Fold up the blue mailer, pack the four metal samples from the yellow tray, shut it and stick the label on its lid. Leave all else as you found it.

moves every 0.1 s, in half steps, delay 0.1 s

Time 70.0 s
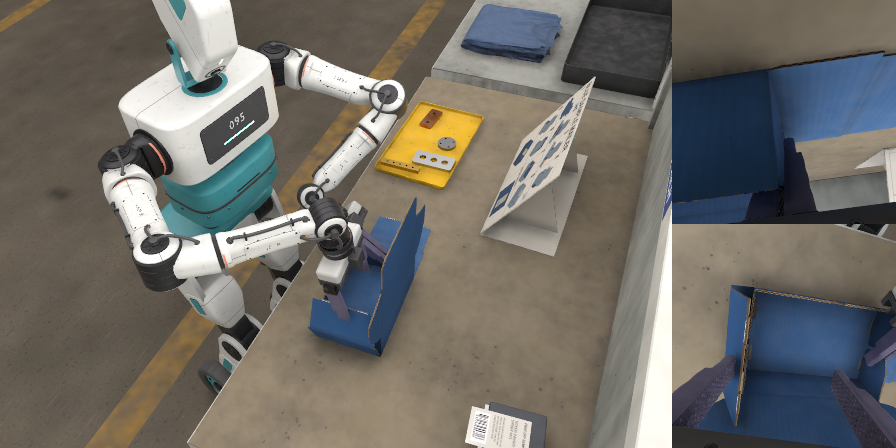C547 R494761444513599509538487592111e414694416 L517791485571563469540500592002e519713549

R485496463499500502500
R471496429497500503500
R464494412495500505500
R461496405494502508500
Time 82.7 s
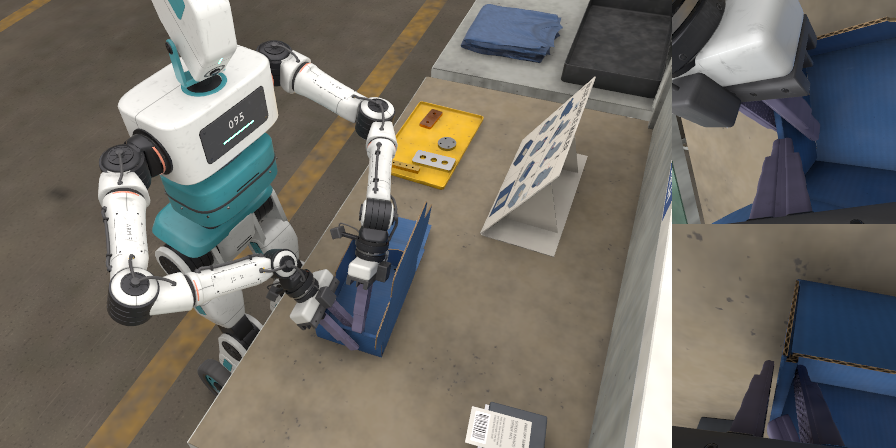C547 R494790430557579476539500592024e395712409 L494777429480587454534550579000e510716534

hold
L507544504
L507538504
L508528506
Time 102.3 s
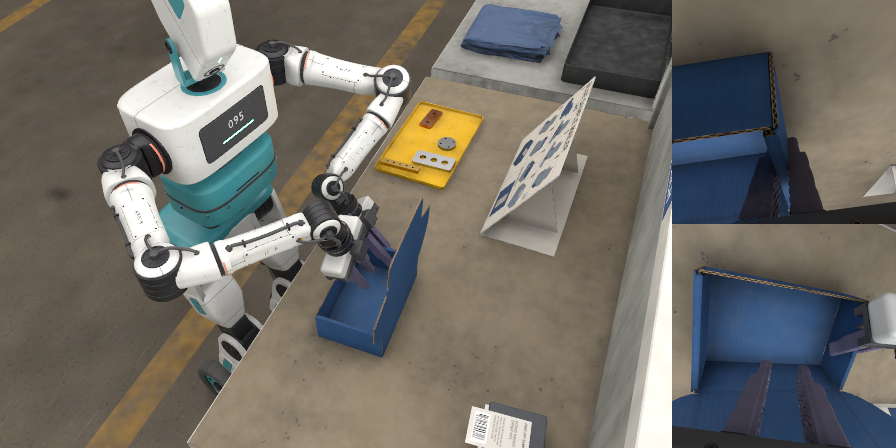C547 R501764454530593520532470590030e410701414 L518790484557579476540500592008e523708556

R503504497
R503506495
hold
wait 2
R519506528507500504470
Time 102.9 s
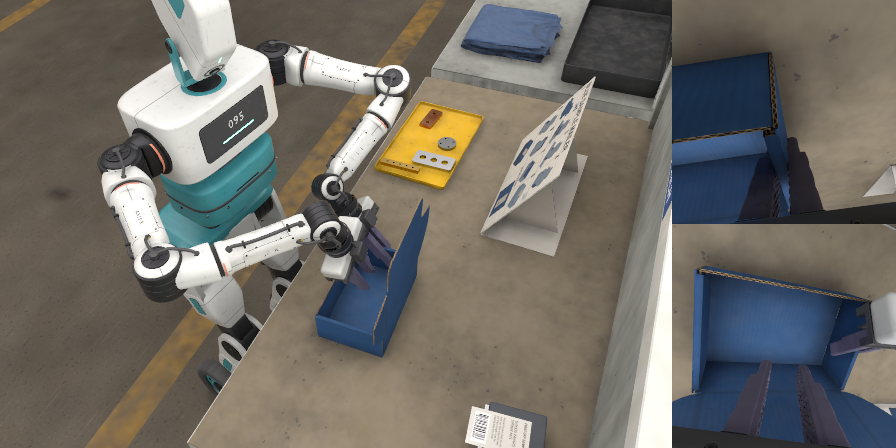C547 R501764453530593520532470590030e410702414 L518790484557579476540500592008e523708556

R537512559514498507500
R550516580519498510500
R554516590521500511500e574516552
R556516589521500509500e571514557
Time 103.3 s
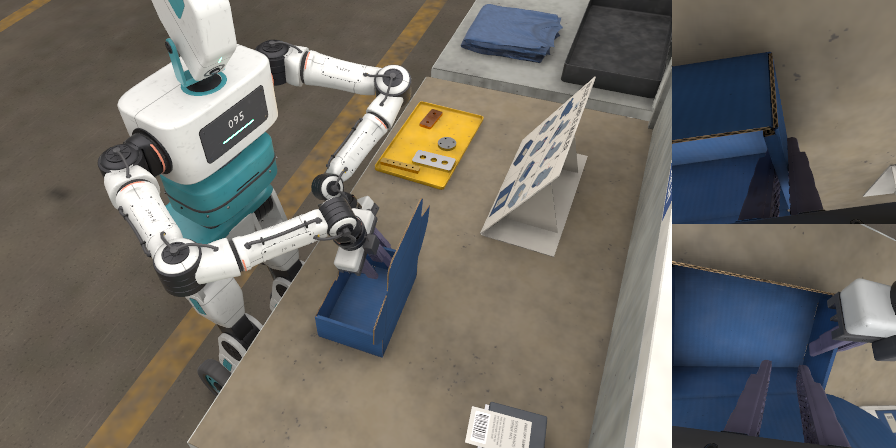C547 R509766467524592531533462586022e424705423 L518790484557579476540500592008e523709556

R552518580520498507500
R536522555514500505500
R520524530507500502500
R509526512504500501500
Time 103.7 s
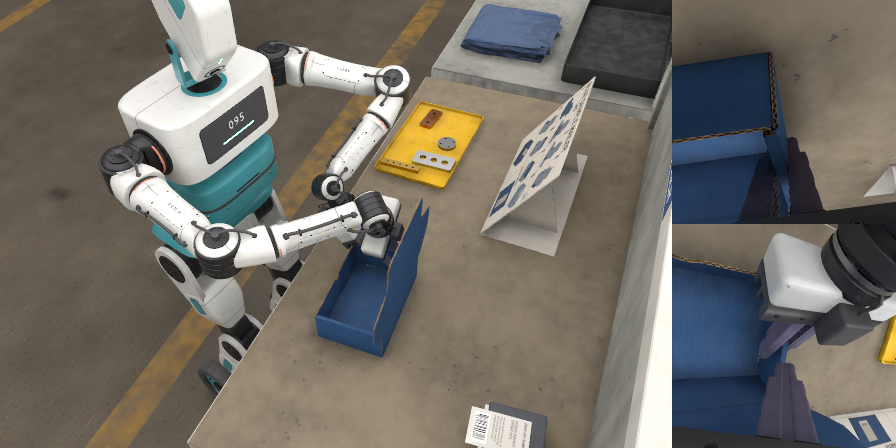C547 R518770483518589542535454582000e434710432 L518790484557579476540500592008e523709556

R505528503
R503528495
R503526495
R503524497
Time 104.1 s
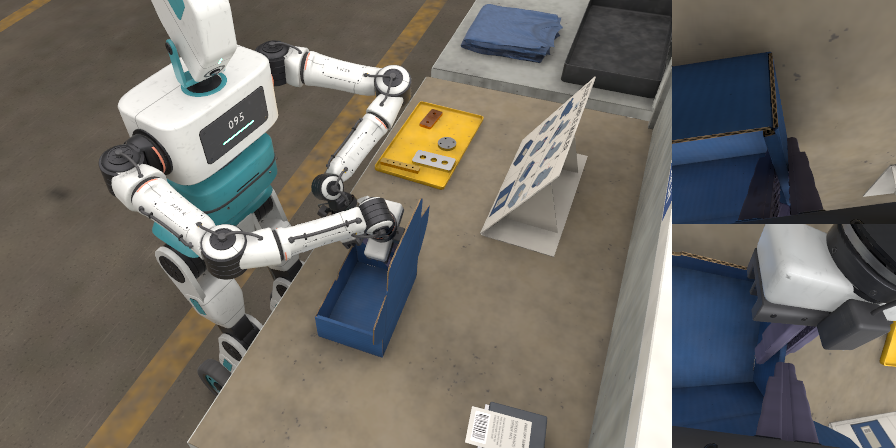C547 R518776484518588543535453581000e434713433 L518790484557579476540500592008e523709556

R502524500
R501526498
R501532498
R501536498
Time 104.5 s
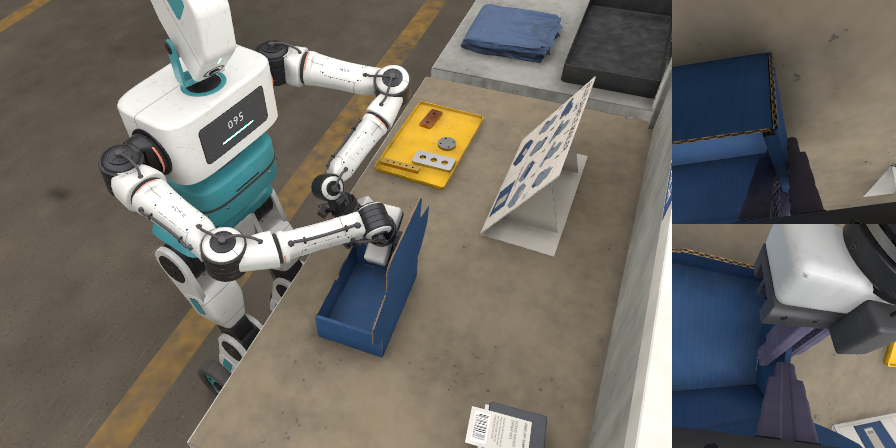C547 R518777484519588544535452581000e434714433 L518790484557579476540500592009e523709556

R501538498 L501522498500500502500
R501540498
hold
L501514498
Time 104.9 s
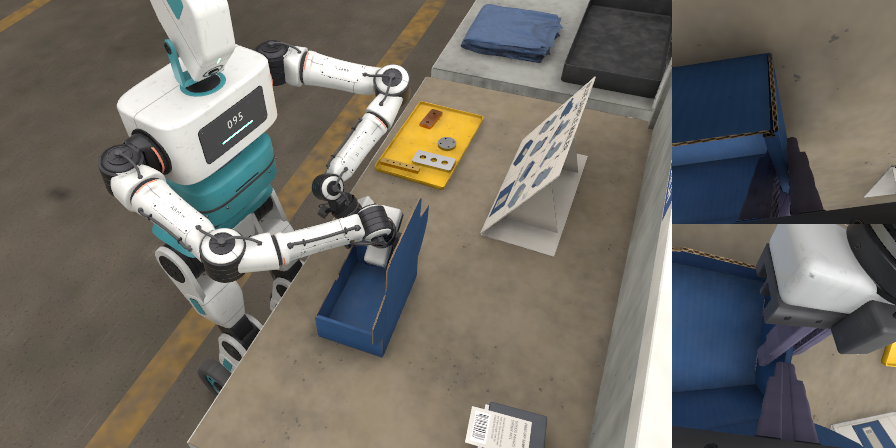C547 R518778484519587545534451580000e434715433 L519790484557579475540500592008e523709556

L501506498
L501504496
hold
hold
R501542498 L501504498500500502515
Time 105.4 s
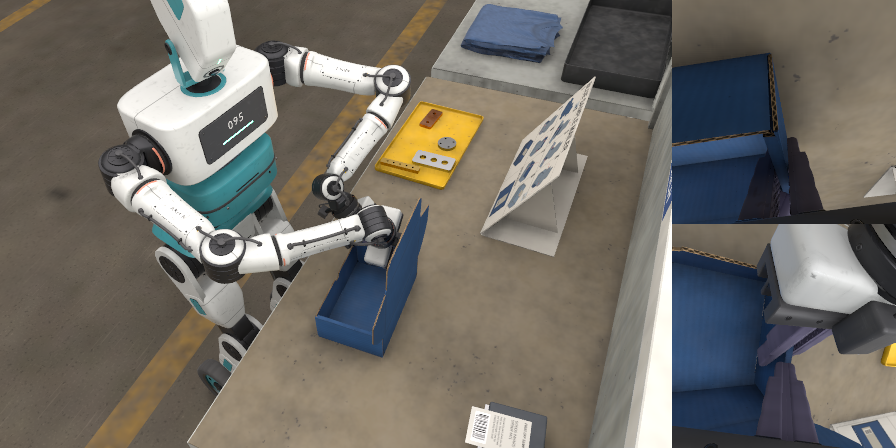C547 R518778484519587545534451580000e434715433 L519790484557579475540500592008e523709556

R501544498
hold
hold
hold
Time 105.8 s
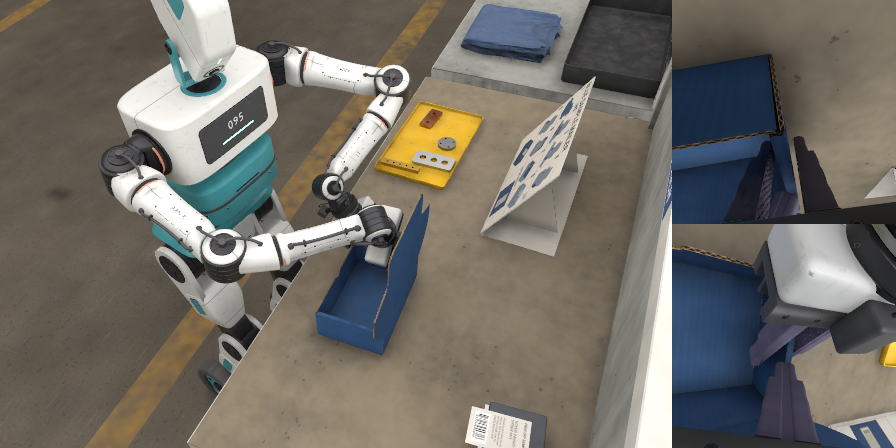C547 R519778484520587546534450580000e434715433 L518790484556579475540500592023e523709556

R498542492
R498536492
R498526492
R499512494
R501496496
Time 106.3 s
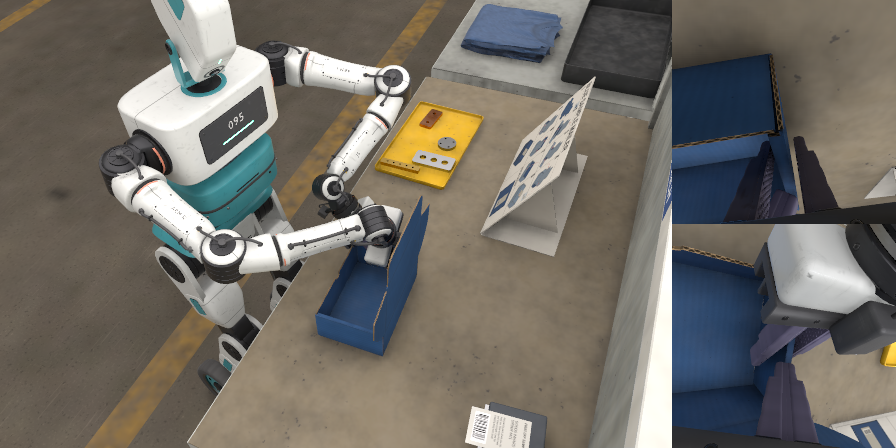C547 R518778484519588544535452581000e434715433 L519791484556579476540500592023e523709556

R502478500e504476501
R497464495496500501500
R474468461486500501500
R455476424476502504500
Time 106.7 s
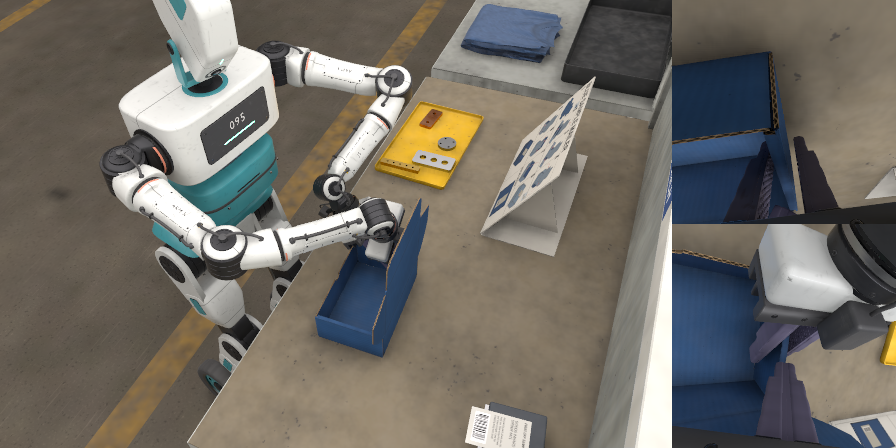C547 R517772482518589541535455582000e433709430 L519790484556579475540500592023e523709556

R446480410470502505500 L500502498
R443480409469502507500e462454462
R443480409471502507500e461450468
R446480410471500507500e458458471
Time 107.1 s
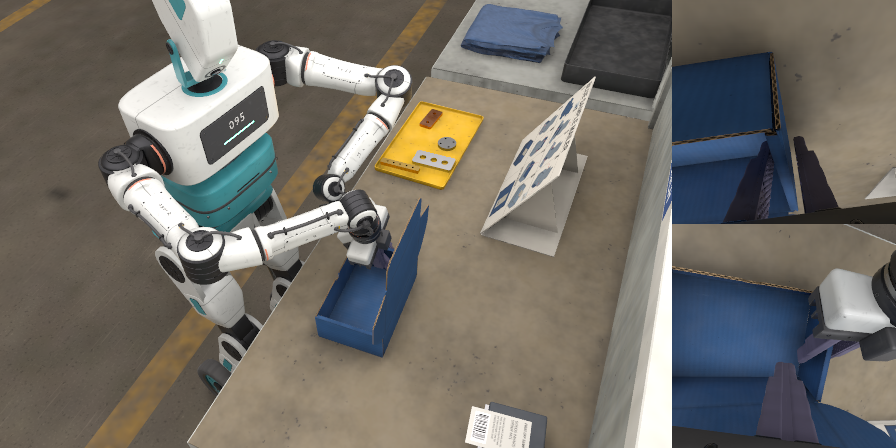C547 R504767460515597518538478590000e423699422 L519791484556579475540500592023e523709556

R450482420473500507500
R460484436479500505500
R479492464488500503500
R493498489
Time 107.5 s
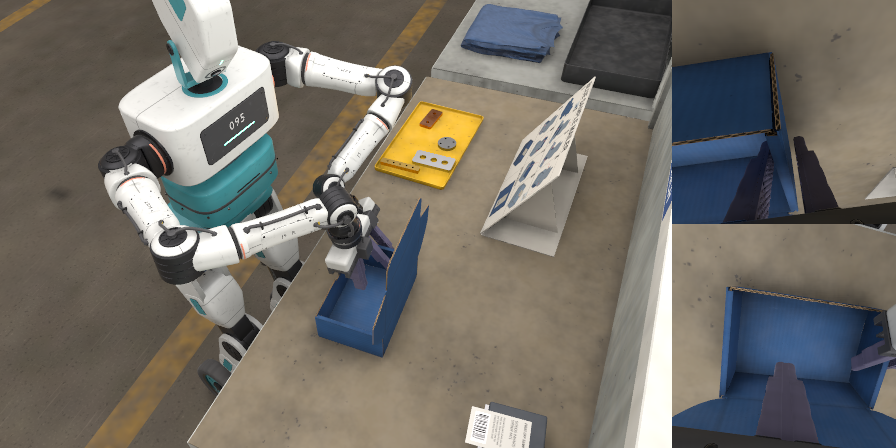C547 R496764447512599503539492592000e417694418 L519791484556579475540500592023e523709556

hold
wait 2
R500502500
hold
R499500502 L498500500
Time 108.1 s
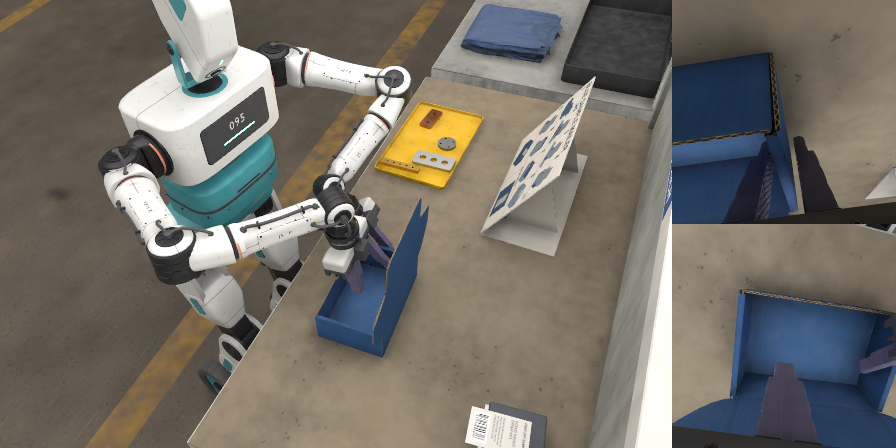C547 R495764446512599503539493592000e417694418 L519791484556579476540500592023e523709556

hold
hold
hold
R501510477482502511500
R501520454464502523500
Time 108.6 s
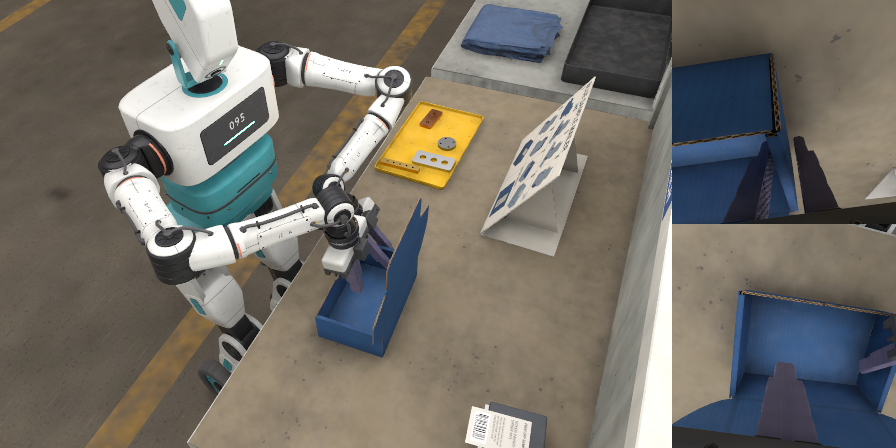C547 R495764446511599501539495592000e419694419 L518791484556579476540500592023e523709556

R502524442454504530500
R503526436450504533500
R503524444456504529500e568506570
R500522459466502521500e550508556
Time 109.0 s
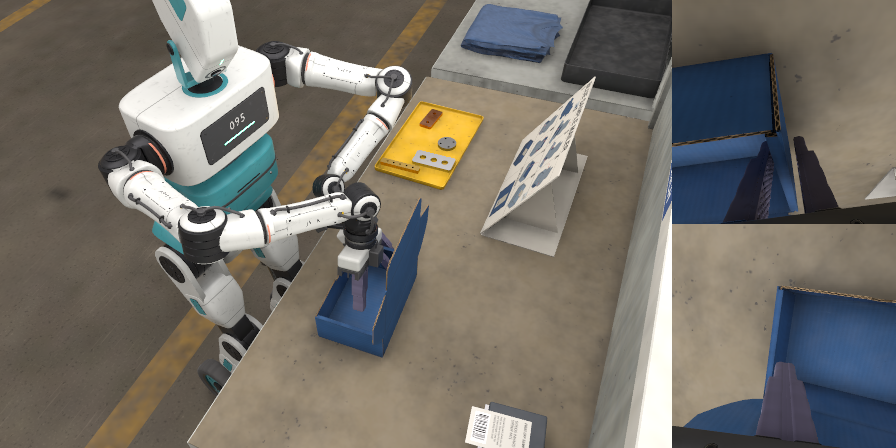C547 R496770432486592465537538585000e435693433 L519791484556579476540500592023e523709556

R501522477480500511500
R500524492
R500524498
R500524500
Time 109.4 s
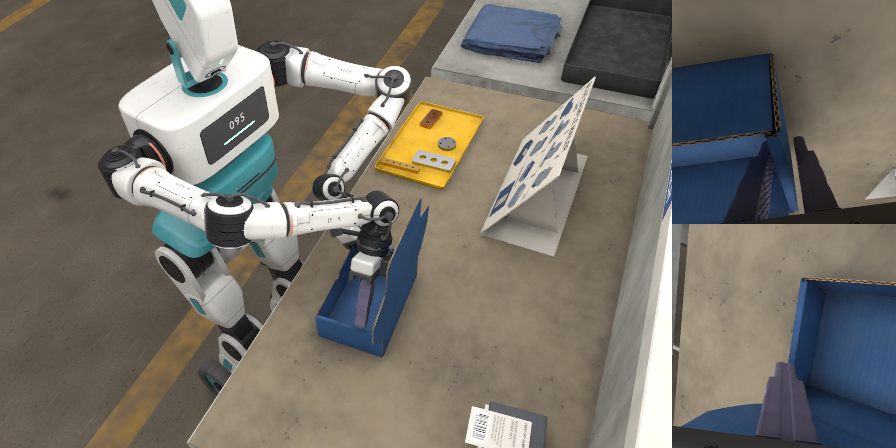C547 R496774429481588457535547581000e439696438 L518791484556579476540500592023e523709556

R500522500
R500520500
R500520500
R500528500
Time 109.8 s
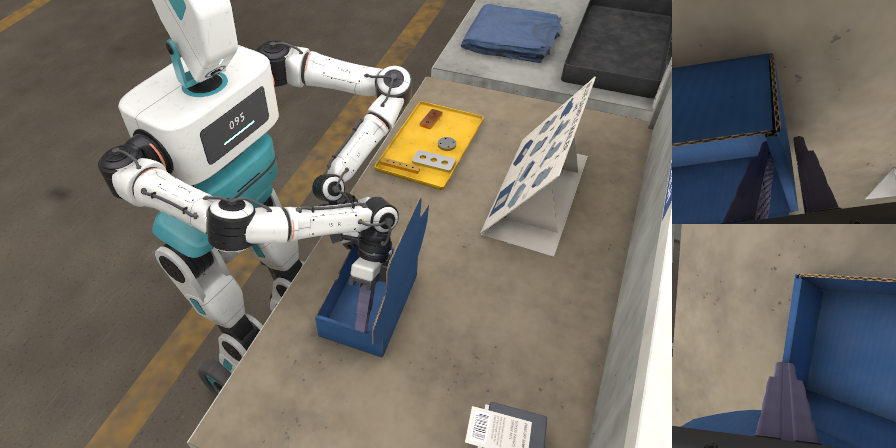C547 R496777429481588456535548580000e439698438 L518790484556579475540500592023e523709556

R500534500 L502504500
R500538500
hold
hold
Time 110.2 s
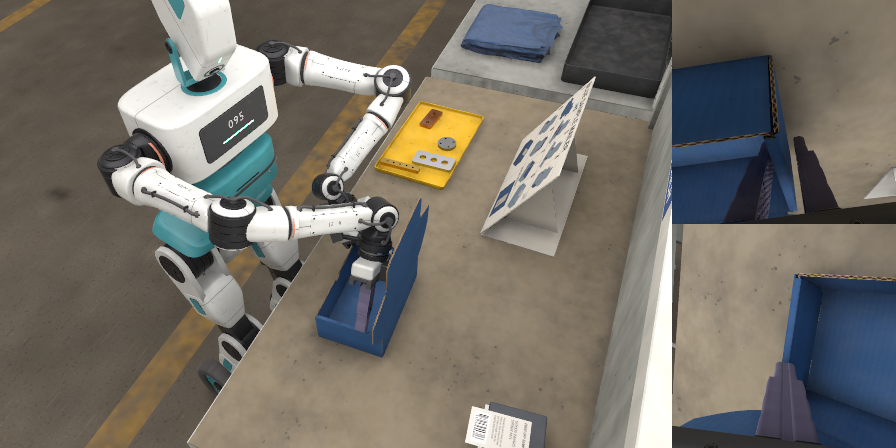C547 R496777429480587455535549580000e440699439 L518790484556579475540500592023e523709556

hold
hold
R500532500
R500524500
R500510500
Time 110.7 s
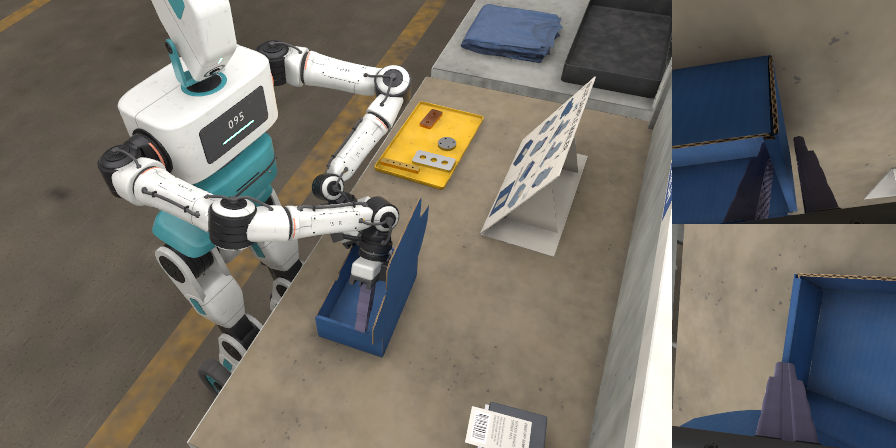C547 R496777429481587455535549580000e440699439 L518791484556579475540500592023e523709556

R500494500
R500476498
R499462502503500497500
R500464525520500487500e469470466
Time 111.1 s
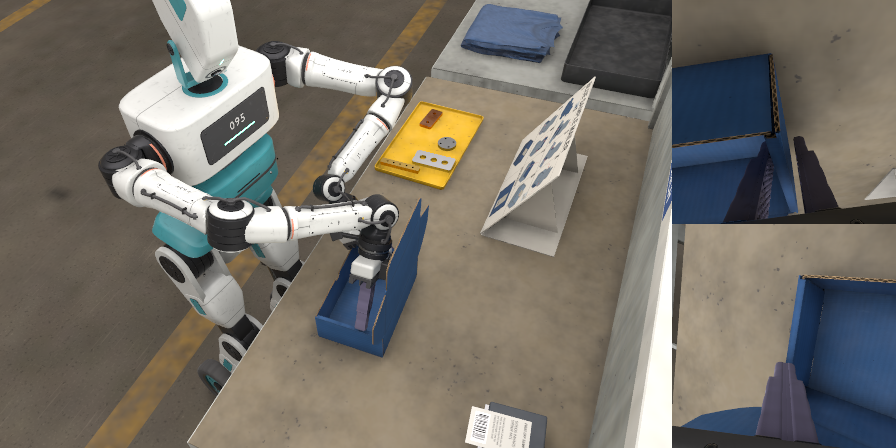C547 R496773429482588457536547581000e438696437 L519791484556579476540500592023e523709556

R503472547537498475500e447470443 L500500500
R501472555546498470500
R499470558546496470500
R502472551541498474500
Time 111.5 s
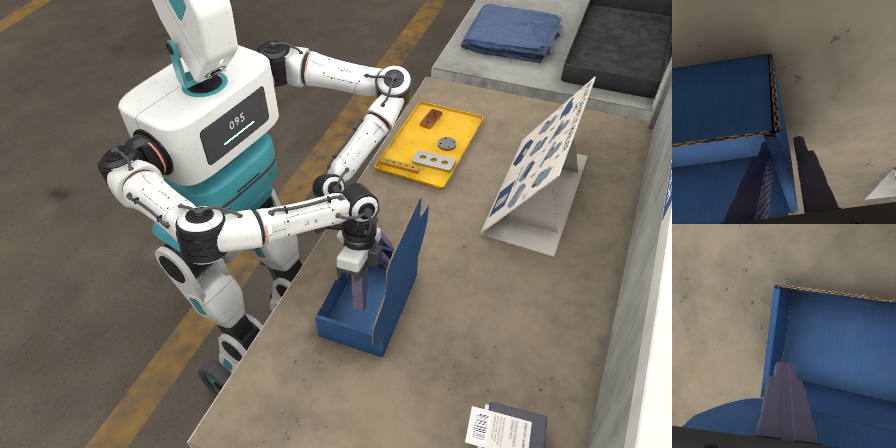C547 R496766440502599486540512591000e424692423 L519791484556579475540500592023e523709556

R502478541534498479500
R502488524520498489500
R500498508507500496500
hold
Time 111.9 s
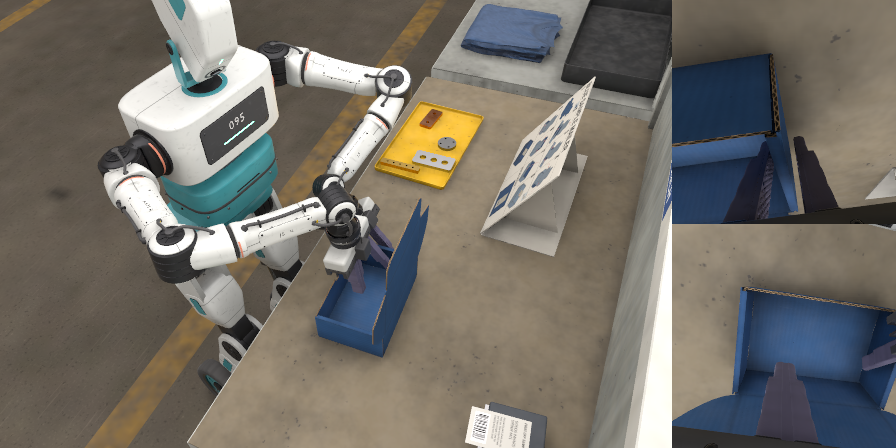C547 R496763446512599502539494592000e418694418 L519791484556579475540500592023e523709556

R500500500
hold
hold
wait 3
R473474507500504502500 L493484504
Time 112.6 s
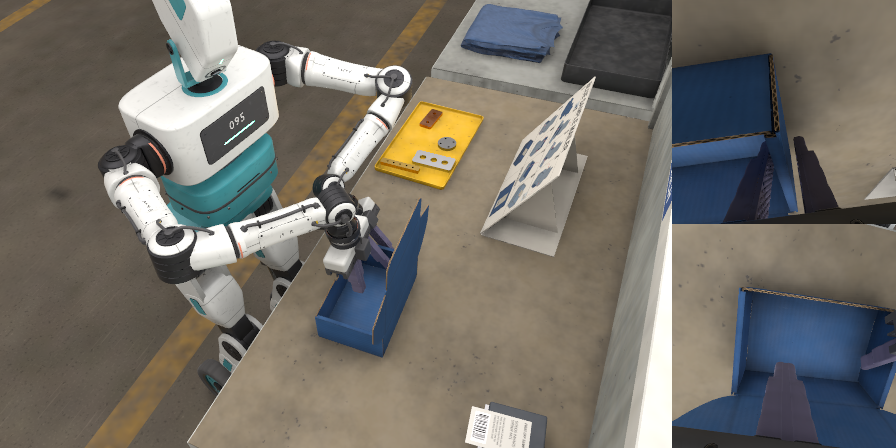C547 R496763446512599502540493592000e418694418 L519791484556579476540500592023e523709556

R442444514499508504500 L487462505
R420424517498512507500e455454482 L479436507e504462499
R409418522500514508500e449448485 L476420510e502452501
R405412523500514508500 L478408509e501448506
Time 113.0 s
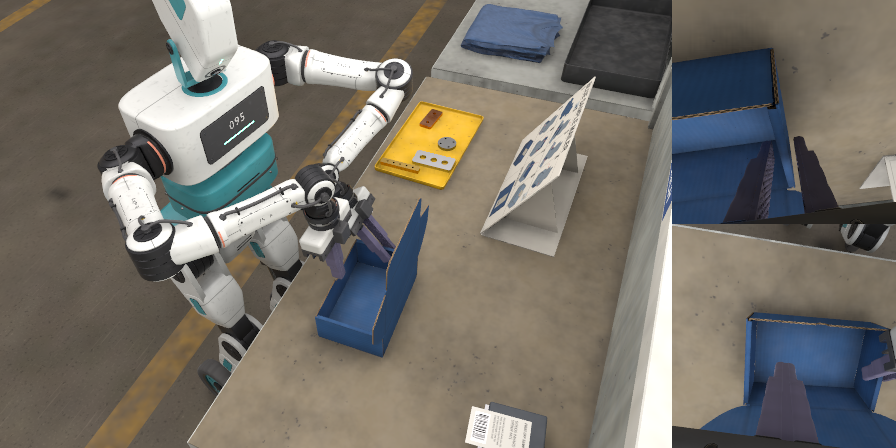C547 R480748450509600500547495588000e408685415 L514778486556579475540501592023e523702557

R403412523500514510500 L483408514503502503500e502448516
R403412523500514510500 L509434529511514518500
R404414521500514510500 L539464544520528532500
R416422520500512510500 L548476544521530536500
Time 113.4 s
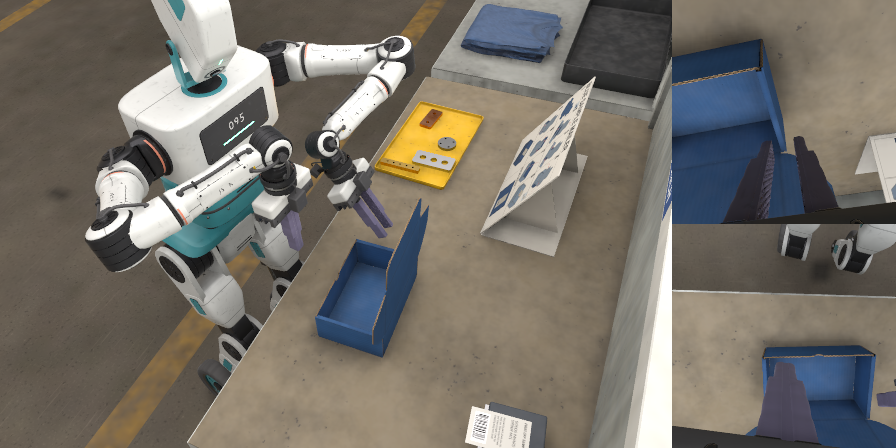C547 R457726455503600499557499582000e396676413 L518762493539589477552499585023e526693571

R432438516502510508500 L538480536518526531500
R459464508501506506500 L521488520510516516500
L508496506
L502500500500500500500
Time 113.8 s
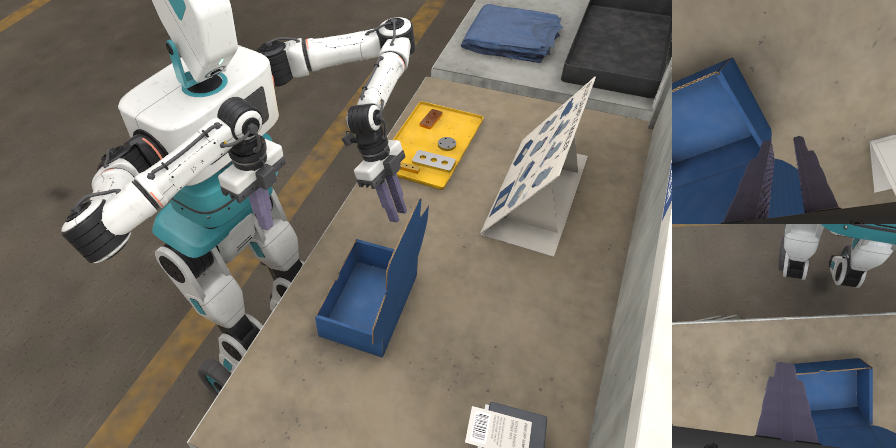C547 R450720457500600500561500580000e392672414 L522760497527594480560500580023e526692582

L500500500500500500500
hold
hold
B500500505
B501500514
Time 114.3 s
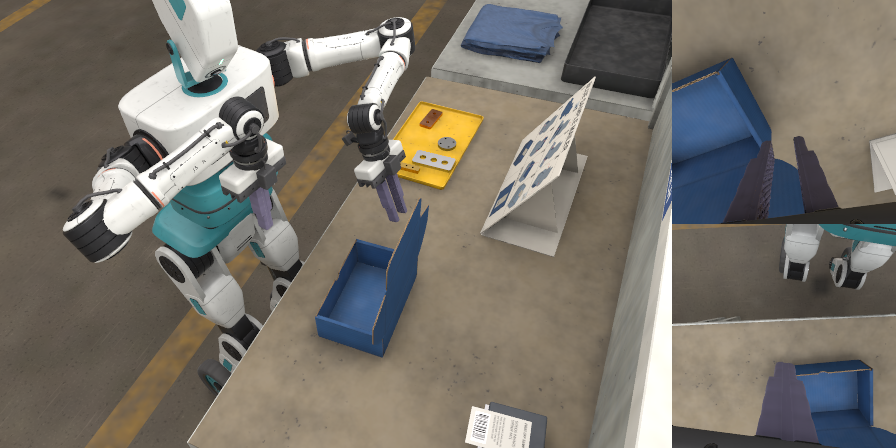C547 R450720457500600500560500580000e393672414 L522760497527594480560500580023e526692583

B502500524
R500500502 L502500501 B503500533
R500500502 B503500541
L500500502 B504500549
